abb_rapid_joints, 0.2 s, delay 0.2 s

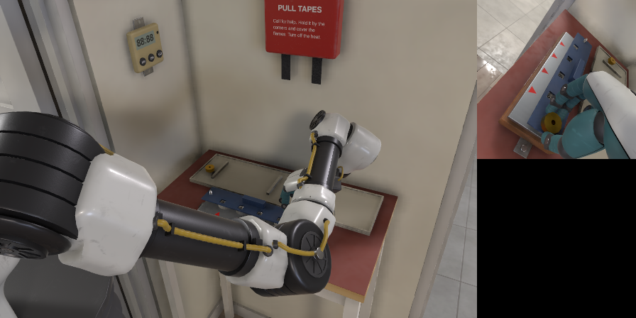R joints 26 38 73 71 -96 -77, 461 -407 929, -1 0 -100, 29 96 0, 21, tips 15 28 125, 24 65 126, 7 64 126, -10 40 66, -22 39 60. Torso joints 452. Base. Camera -214 -405 1525, 82 16 -54, 15 -99 -6
MoveAbsJ [26.2,37.9,73.0,71.0,-96.3,-77.2], vmax, fine, tool0;
g_MoveTo 21.3;
Set_thumb [14.9,28.1,124.9];
Set_index [24.4,64.5,126.2];
Set_middle [6.6,64.3,125.7];
Set_ring [-9.8,39.9,66.5];
Set_little [-21.6,38.8,59.8];
Set_torso [451.6];
Set_base [0.0,0.0,0.0];

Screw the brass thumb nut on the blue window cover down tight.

MoveAbsJ [6.2,43.7,96.2,60.3,-67.5,-27.3], vmax, fine, tool0;
g_MoveTo 5.3;
Set_thumb [17.2,42.5,120.4];
Set_index [22.8,55.6,123.1];
Set_middle [5.7,58.4,122.9];
Set_ring [-9.8,39.9,63.5];
Set_little [-20.5,38.8,56.8];
Set_base [0.0,-0.2,0.0];
